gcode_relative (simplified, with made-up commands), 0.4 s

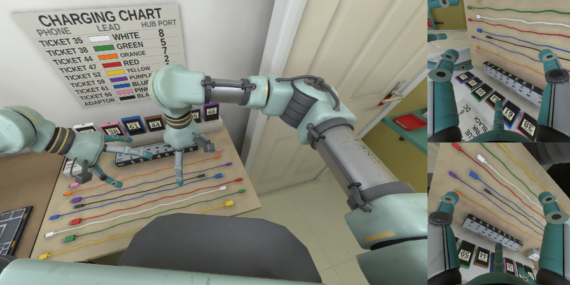R 391 111 176, -1 0 -100, -44 90 0, 142, tips 0 -82 147, 71 41 147, -71 41 147. L 366 275 184, 28 -55 -79, -76 38 -53, 142, tips 0 82 147, 71 -41 147, -71 -41 147. Base. Head 4 50. Camera 107 10 597, 64 4 -77, 7 -100 0

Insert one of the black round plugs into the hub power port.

T1 G91 G1 X-0.4 Y-0.2 Z0.1
T2 G91 G1 X-0.5 Y-0.5 Z0.4
M100 (base) 37.9 4.1 -5.9
